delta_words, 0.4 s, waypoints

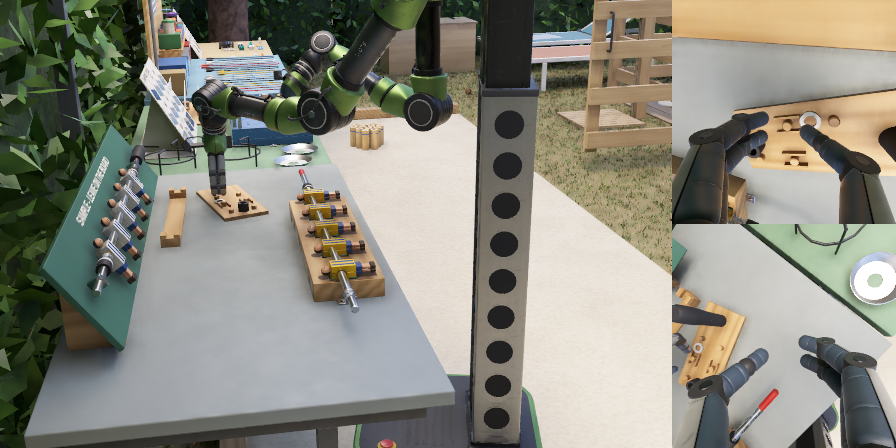R -163 529 2234, -36 93 12, 58 12 81, 33, tips 0 -26 145, 12 24 147, -12 25 146. L -317 638 2004, 4 97 -26, -14 26 96, 34, tips 0 26 145, 12 -25 146, -12 -25 147. Base. Camera 1514, -1 35 94, 100 3 0

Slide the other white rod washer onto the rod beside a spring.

R right 0 tipaway 0 open 1t500501500i500500500m500500500 L down 22 near 1 open 1t500500500i500501501m500501500 B500500500
